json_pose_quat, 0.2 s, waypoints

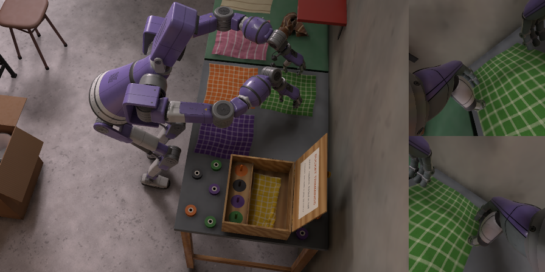R 697 54 841, -1 0 -100, 100 -6 -1, 44, tips 15 17 125, 21 77 126, 4 76 125, -13 77 122. L 708 229 840, 0 0 -100, -100 6 0, 44, tips 15 -17 124, 21 -76 125, 4 -76 125, -12 -77 122. Base. Camera 479 -1158 2583, -7 49 -87, 99 14 -1
{"right": {"position": [0.697, 0.054, 0.841], "rotation": [0.003, -0.728, -0.686, 0.001], "gripper": 0.044, "thumb": [0.015, 0.017, 0.125], "index": [0.021, 0.077, 0.126], "middle": [0.004, 0.076, 0.125], "ring": [-0.013, 0.077, 0.122]}, "left": {"position": [0.708, 0.229, 0.840], "rotation": [0.002, 0.685, -0.728, -0.002], "gripper": 0.044, "thumb": [0.015, -0.017, 0.124], "index": [0.021, -0.076, 0.125], "middle": [0.004, -0.076, 0.125], "ring": [-0.012, -0.077, 0.122]}, "base": [0.000, 0.000, 0.000]}

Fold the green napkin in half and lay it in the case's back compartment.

{"right": {"position": [0.697, 0.056, 0.809], "rotation": [0.002, -0.728, -0.686, -0.001]}, "left": {"position": [0.707, 0.231, 0.808], "rotation": [0.000, 0.685, -0.729, -0.001], "index": [0.021, -0.075, 0.125], "ring": [-0.012, -0.076, 0.122]}}
